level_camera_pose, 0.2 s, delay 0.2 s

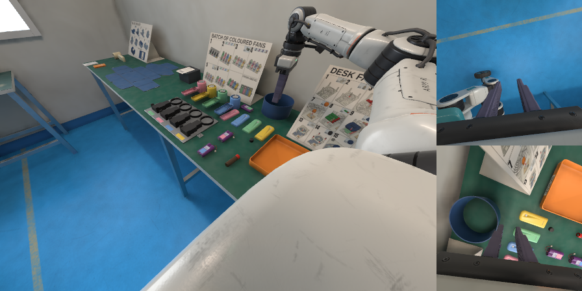R 257 313 593, -1 100 -1, -54 -2 -84, 30. L -408 309 -116, 0 100 -1, -67 0 74, 40. Base. Head -42 46. Camera 444, 0 72 69, 100 0 0
R564578398499600499446498416030 L398577221500600499433500574040 B500500500 E500500

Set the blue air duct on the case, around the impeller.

R569584406500600500454500411030 E501500
